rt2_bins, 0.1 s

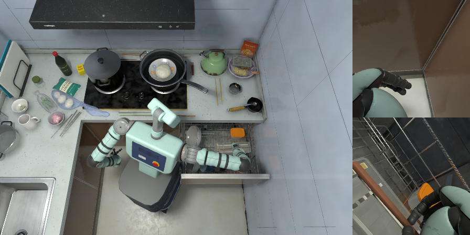R 431 -487 562, 4 -11 -99, 88 47 -1, 0, tips 15 31 90, 16 47 91, 6 37 57. L 34 388 436, 79 8 -61, 48 -70 53, 81, tips 13 10 103, 18 -89 104, 3 -89 105. Base. Camera -290 -319 2390, 38 18 -91, 43 -90 0

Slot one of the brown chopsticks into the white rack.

0 128 127 120 128 128 128 255 128 128 128 128 128 128 128 128 128 128 128 128 128 128 128 0 128 128 128 128 128 128 128 128 128 128 128 128
